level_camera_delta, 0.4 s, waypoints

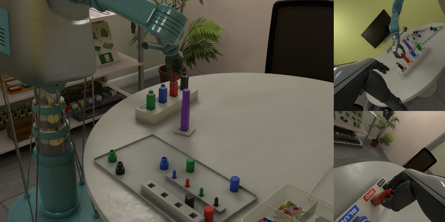R 39 621 1533, 0 100 -1, 45 1 89, 19, tips 15 29 124, 21 64 125, 3 62 125. L -97 513 1802, 19 97 -17, -71 26 66, 96, tips 15 12 123, 21 -106 124, 4 -106 125. Base. Camera 747, 1 45 89, 100 -2 0

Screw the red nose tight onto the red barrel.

R503500502501595499485t502517494i499489496m501493497 L500500500 B500500500
